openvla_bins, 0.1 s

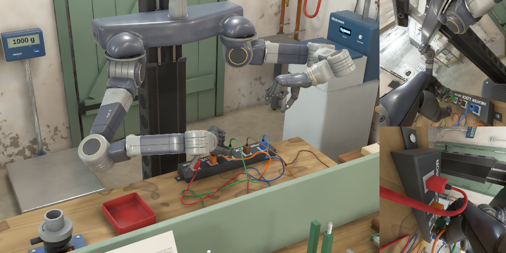R 125 76 1616, 79 28 55, -45 -36 82, 8, tips 16 32 124, 16 64 125, 7 45 62, -10 43 56, -22 41 51. L 273 -69 1599, -40 85 34, 89 45 -6, 24, tips 15 -20 124, 15 -74 125, 6 -44 74, -10 -40 66, -21 -39 59. Base. Camera 900, 0 -88 -48

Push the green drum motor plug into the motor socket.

128 130 128 130 127 129 0 128 128 128 128 128 128 128 128 128 128 128 128 128 128 128 128 128 128 128 128 128 65 128 128 128 128 128 128 128 128 128 128 128 128 128 128 128 128 128 128
